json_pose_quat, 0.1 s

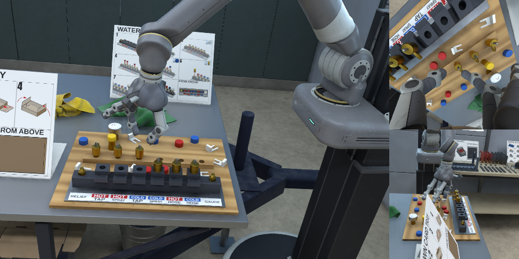R 642 24 132, 7 -7 -100, 72 -69 10, 34, tips 0 -30 176, 30 124 157, 0 27 178, -30 124 157. Camera 699 988 707, -18 -85 -49, -98 15 10
{"arm": {"position": [0.642, 0.024, 0.132], "rotation": [0.046, 0.919, 0.392, 0.018], "gripper": 0.034, "thumb": [0.000, -0.030, 0.176], "index": [0.030, 0.124, 0.157], "middle": [0.000, 0.027, 0.178], "ring": [-0.030, 0.124, 0.157]}}

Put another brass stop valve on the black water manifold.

{"arm": {"position": [0.650, 0.003, 0.112], "rotation": [0.048, 0.917, 0.394, 0.022]}}
